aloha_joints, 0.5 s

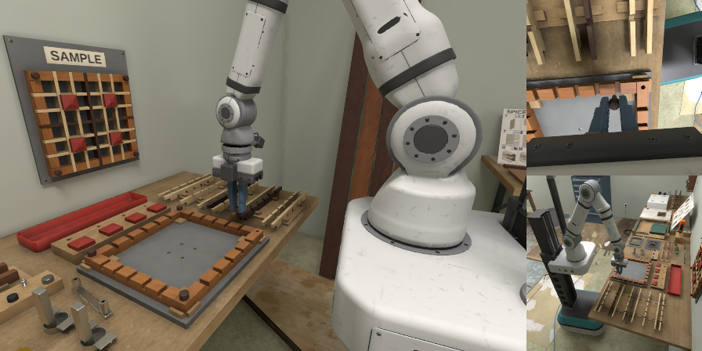R joints 11 25 135 0 20 86, 420 -72 83, 1 0 -100, -99 14 -1, 14. Torso joints 530. Base. Camera 163 481 361, 31 -90 -31, -94 -33 1
[0.198, 0.436, 2.354, 0.005, 0.346, 1.509, 0.13, 0.530, 0.000, 0.000, 0.000]

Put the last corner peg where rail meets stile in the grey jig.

[0.216, 0.420, 2.502, 0.006, 0.218, 1.491, 0.00, 0.530, 0.000, 0.000, 0.000]
